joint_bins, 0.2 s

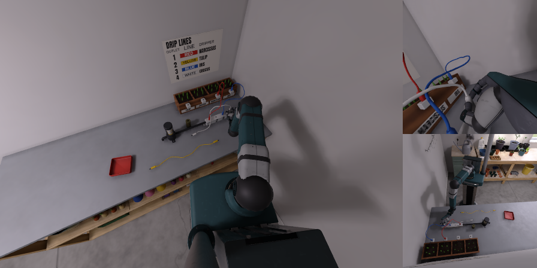R joints 15 81 90 -71 75, 713 -132 926, 88 37 -29, 42 -90 11, 2, tips 18 34 106, 19 58 107, 7 45 62. Torso joints 806. Base. Camera 8 166 1742, 52 -5 -85, -10 -99 0

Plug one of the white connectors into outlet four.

128 128 128 128 128 0 129 132 126 129 125 125 128 128 128 128 128 128 128
